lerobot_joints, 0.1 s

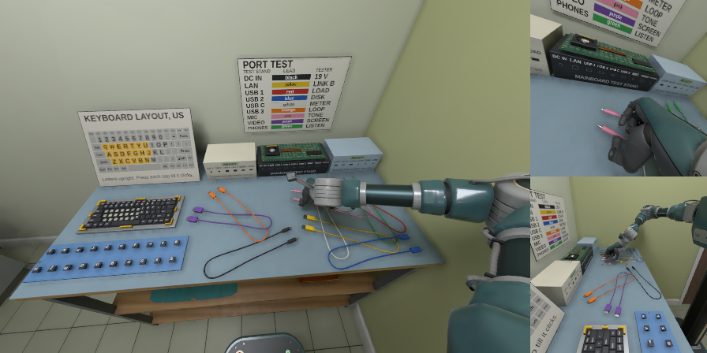R joints 90 57 -115 117 -145 59 -67, 541 -179 28, 11 24 -96, 90 -43 0, 9, tips 17 30 107, 18 65 107, 6 43 75, -10 40 67, -21 39 60. Torso joints 665. Base. Head -4 45. Camera 134 -10 569, 70 -5 -71, -7 -100 0
{"j1.pos": 90.3, "j2.pos": 57.2, "j3.pos": -115.2, "j4.pos": 116.8, "j5.pos": -145.3, "j6.pos": 59.1, "j7.pos": -67.4, "grip.pos": 10, "thumb_x.pos": 17.2, "thumb_y.pos": 29.7, "thumb_z.pos": 106.9, "index_x.pos": 18.0, "index_y.pos": 64.5, "index_z.pos": 107.3, "middle_x.pos": 6.0, "middle_y.pos": 43.5, "middle_z.pos": 74.7, "ring_x.pos": -10.0, "ring_y.pos": 40.1, "ring_z.pos": 66.5, "little_x.pos": -21.4, "little_y.pos": 39.1, "little_z.pos": 59.8, "t1.pos": 664.9, "forward.pos": 0.0, "left.pos": 0.0, "turn_left.pos": 0.0, "pan.pos": -4.0, "tilt.pos": 45.0}

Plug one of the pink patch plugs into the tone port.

{"j1.pos": 87.3, "j2.pos": 54.7, "j3.pos": -115.0, "j4.pos": 113.6, "j5.pos": -147.7, "j6.pos": 58.3, "j7.pos": -64.9, "grip.pos": 10, "thumb_x.pos": 17.3, "thumb_y.pos": 29.6, "thumb_z.pos": 106.9, "index_x.pos": 17.9, "index_y.pos": 64.6, "index_z.pos": 107.3, "middle_x.pos": 5.9, "middle_y.pos": 43.6, "middle_z.pos": 74.4, "ring_x.pos": -9.6, "ring_y.pos": 39.6, "ring_z.pos": 65.8, "little_x.pos": -20.9, "little_y.pos": 38.3, "little_z.pos": 59.4, "t1.pos": 664.9, "forward.pos": -0.1, "left.pos": -0.2, "turn_left.pos": 0.0, "pan.pos": -4.0, "tilt.pos": 45.0}
